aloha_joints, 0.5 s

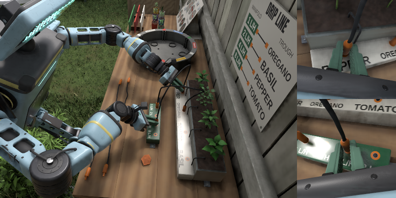R joints 118 34 -101 107 -146 51 72, 626 -66 64, 72 33 -61, 41 -91 0, 14. L joints 110 35 -90 78 -129 30 39, 762 164 73, 78 -35 -52, -41 -91 0, 14. Torso joints 361. Base. Camera 626 -629 771, -4 71 -71, 100 7 2
[1.927, 0.619, -1.563, 1.355, -2.259, 0.521, 0.677, 0.13, 2.057, 0.595, -1.760, 1.867, -2.545, 0.895, 1.265, 0.13, 0.361, 0.000, 0.000, 0.000]

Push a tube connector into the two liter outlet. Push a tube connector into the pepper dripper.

[1.896, 0.601, -1.572, 1.316, -2.266, 0.491, 0.672, 0.00, 2.022, 0.584, -1.775, 1.838, -2.579, 0.872, 1.277, 0.00, 0.360, 0.000, 0.000, 0.000]
